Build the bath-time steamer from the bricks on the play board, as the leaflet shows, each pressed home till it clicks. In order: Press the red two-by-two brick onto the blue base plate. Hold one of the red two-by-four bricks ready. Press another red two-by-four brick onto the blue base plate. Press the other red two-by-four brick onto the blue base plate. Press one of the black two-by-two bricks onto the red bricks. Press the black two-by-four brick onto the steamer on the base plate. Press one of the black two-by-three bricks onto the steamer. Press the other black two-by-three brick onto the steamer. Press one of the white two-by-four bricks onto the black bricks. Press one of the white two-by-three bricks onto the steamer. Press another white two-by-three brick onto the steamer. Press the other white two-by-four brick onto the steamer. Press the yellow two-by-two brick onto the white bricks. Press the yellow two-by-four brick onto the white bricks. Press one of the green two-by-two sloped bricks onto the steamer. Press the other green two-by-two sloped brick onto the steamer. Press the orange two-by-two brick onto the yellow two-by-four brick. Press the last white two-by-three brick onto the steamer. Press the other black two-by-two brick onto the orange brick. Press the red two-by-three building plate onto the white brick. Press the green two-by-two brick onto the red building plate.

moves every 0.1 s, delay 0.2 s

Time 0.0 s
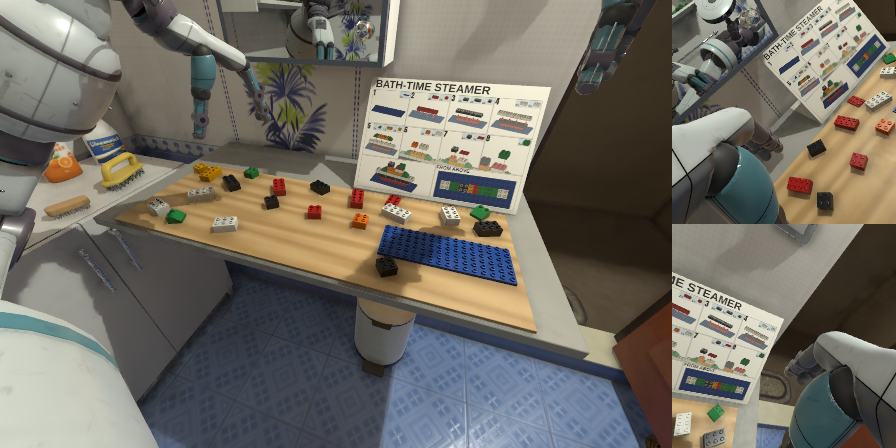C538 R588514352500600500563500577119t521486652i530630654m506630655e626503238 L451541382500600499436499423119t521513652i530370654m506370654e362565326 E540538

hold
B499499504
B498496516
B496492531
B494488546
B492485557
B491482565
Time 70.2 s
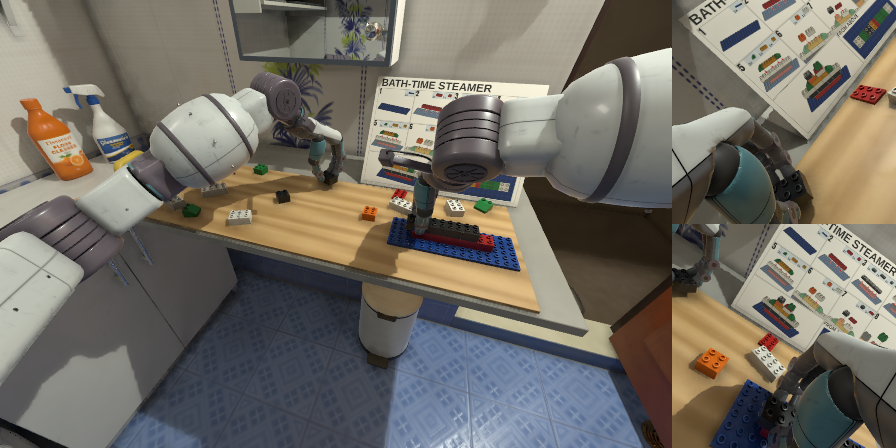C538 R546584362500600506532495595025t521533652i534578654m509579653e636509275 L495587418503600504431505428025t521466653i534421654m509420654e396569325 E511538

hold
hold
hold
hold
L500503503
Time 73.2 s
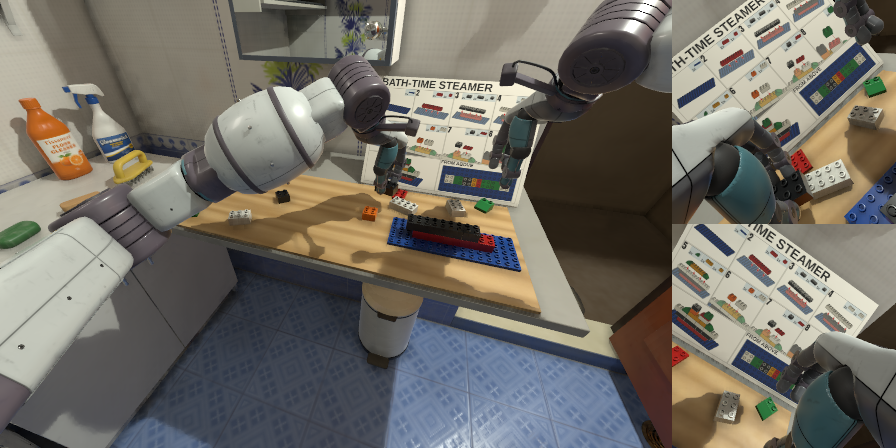C538 R592560374500600500532500595058t521519654i534597654m509597654e650507253 L536578385502600504449505414025t522466653i534421654m509420654e417567332 E511538

R531494508 L547494462500493501500e546492509
R517495505500500499500 L547495462501493500500e548494506
R507499502 L547497462500493500500e551496504
L546499463500493500500e550489503
L544502465500493500500e542474504
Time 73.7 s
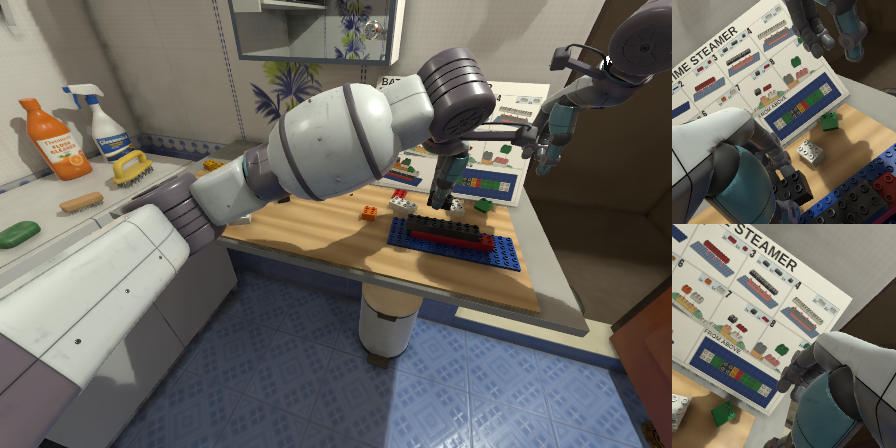C538 R606557378500600500532500595058t521519654i534597654m509597654e652508251 L564575363501600504462505407025t522466653i534421654m509420654e443564336 E511538

L539503469500494500500e533461504
L527506478500496500500e523465502
L515507487500498500500e512477501
L506505495e503489501
Le501498500
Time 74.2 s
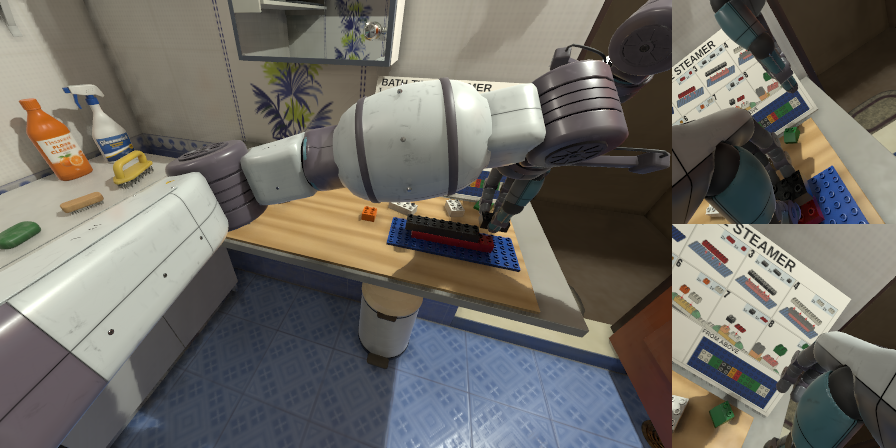C538 R606557378500600500532500595058t521519654i534597654m509597654e652508251 L579578351500600505470505405025t522466653i534421654m509420654e458549338 E511538

Lt505467488i497518494m499516493
hold
hold
hold
L500499499
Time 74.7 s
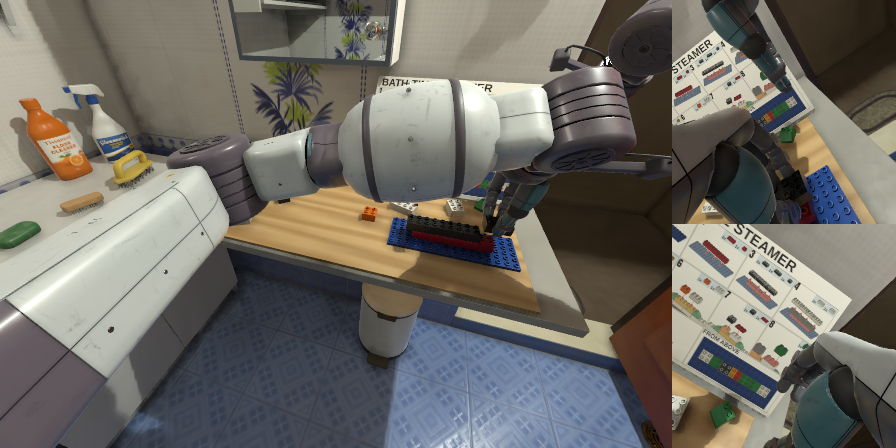C538 R606557378500600500532500595058t521519654i534597654m509597654e652508251 L579578351500600505470505405025t522466653i533420654m509420654e458549338 E511538

hold
L500499499
hold
hold
L499505501499501500500
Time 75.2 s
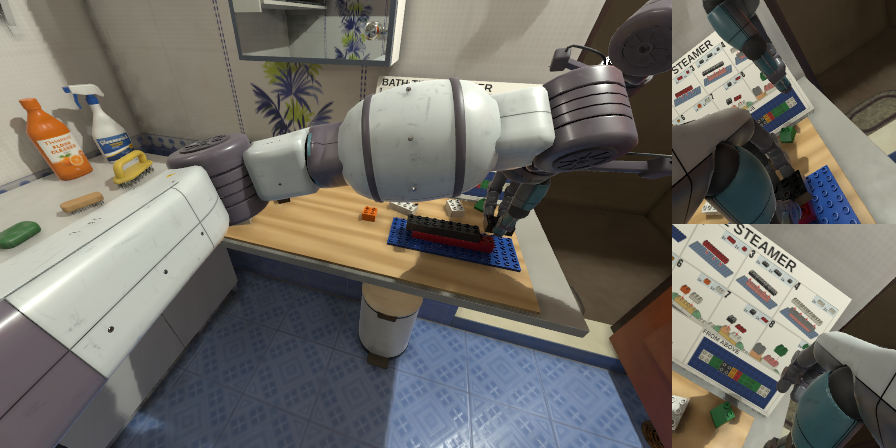C538 R606557378500600500532500595058t521519654i534597654m509597654e652508251 L579578350501600505470505405025t522466653i533420654m509420654e458548338 E511538

L499511501498502499500
L499514501
L499512501
L498510501
L498508501
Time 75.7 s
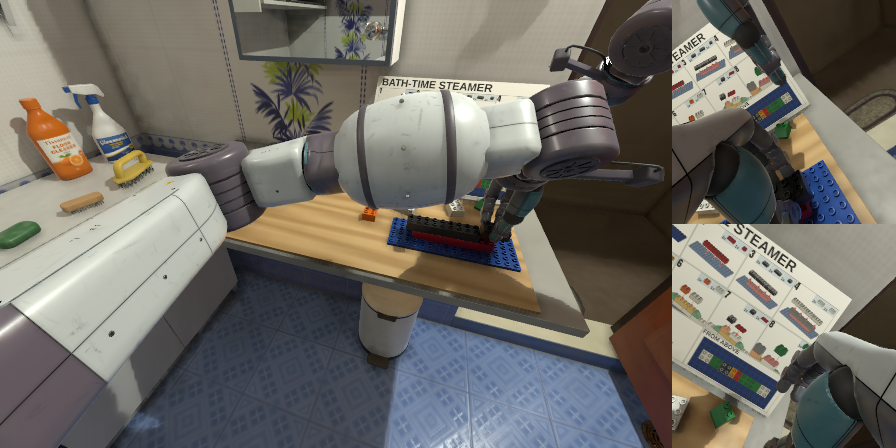C538 R606557378500600500532500595058t521519654i534597654m509597654e652508250 L579583350501600503468503405025t522466653i533420654m509420654e457552337 E511538

L499505500
L499502498
hold
L499503498t503467489
L500506499
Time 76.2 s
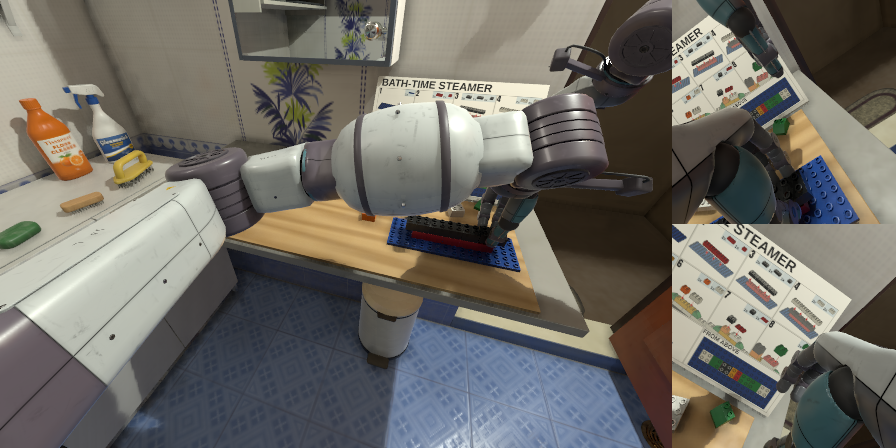C538 R606557378500600500532500595058t521519654i534597654m509597654e652508251 L578585350502600503469504405025t522466653i533420654m509420654e456554337 E511538

L500510500e499501500
L500513501
L500514500
L500515500
L500515501499501501500
